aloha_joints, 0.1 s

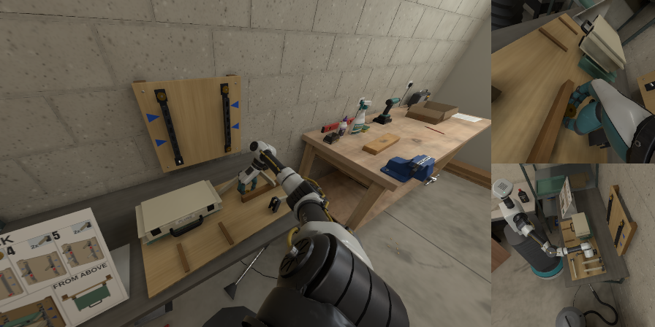R joints 24 56 64 87 -95 -86, 402 -537 28, 0 0 -100, 37 93 0, 25, tips 15 24 124, 24 65 125, 6 64 125, -10 40 66, -21 39 60. Torso joints 366. Base. Head -51 36. Camera 59 -75 632, 49 -63 -60, -78 -63 2
[0.423, 0.972, 1.118, 1.517, -1.661, -1.501, 0.27, 0.015, 0.024, 0.124, 0.024, 0.065, 0.125, 0.006, 0.064, 0.125, -0.010, 0.040, 0.066, -0.021, 0.039, 0.060, 0.366, 0.000, 0.000, 0.000, -0.895, 0.620]

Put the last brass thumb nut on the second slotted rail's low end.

[0.412, 1.001, 1.156, 1.549, -1.666, -1.469, 0.07, 0.019, 0.062, 0.108, 0.021, 0.048, 0.119, 0.005, 0.048, 0.117, -0.010, 0.040, 0.063, -0.021, 0.039, 0.057, 0.366, 0.000, 0.000, 0.000, -0.894, 0.620]
